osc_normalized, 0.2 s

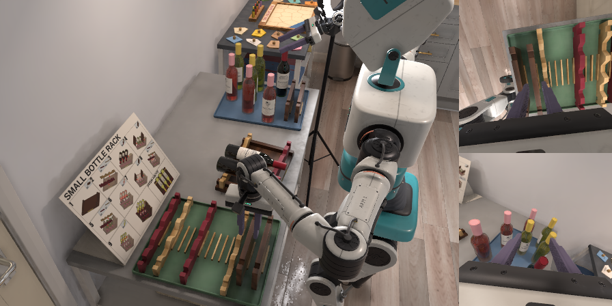R 498 -502 286, 84 22 -49, 33 -93 16, 72. L 339 382 129, 1 0 -100, 100 8 1, 33. Base. Camera 132 1050 1060, 28 -69 -67, -93 -36 -1

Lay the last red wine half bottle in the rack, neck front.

[-0.027, -0.167, -0.055, 0.159, 0.026, -0.079, -0.12, 0.000, 0.000, 0.000, 0.000, 0.000, 0.000, 0.49, 0.000, 0.000, 0.000]
